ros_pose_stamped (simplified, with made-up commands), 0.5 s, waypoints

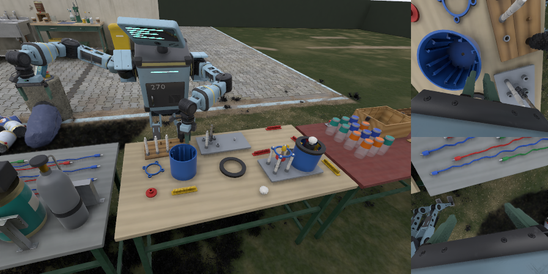R 223 -709 329, 0 0 -100, 0 -100 0, 110. L 556 81 175, 0 -1 -100, -87 49 0, 18. Base. Camera 1403 -49 833, -78 21 -59, 23 97 4
right_pose: {position: {x: 0.2227, y: -0.7094, z: 0.3287}, orientation: {x: 1.000, y: 0.000, z: 0.001, w: 0.000}}
right_gripper: {position: 0.1100}
left_pose: {position: {x: 0.5559, y: 0.0807, z: 0.1752}, orientation: {x: 0.506, y: -0.863, z: 0.002, w: 0.002}}
left_gripper: {position: 0.0178}
base: {forward: 0.0000, left: 0.0000, turn_left: 0.000}

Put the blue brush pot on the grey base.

right_pose: {position: {x: 0.2217, y: -0.7093, z: 0.3282}, orientation: {x: 1.000, y: 0.000, z: 0.000, w: 0.000}}
left_pose: {position: {x: 0.5559, y: 0.0807, z: 0.1272}, orientation: {x: 0.509, y: -0.861, z: 0.003, w: 0.002}}
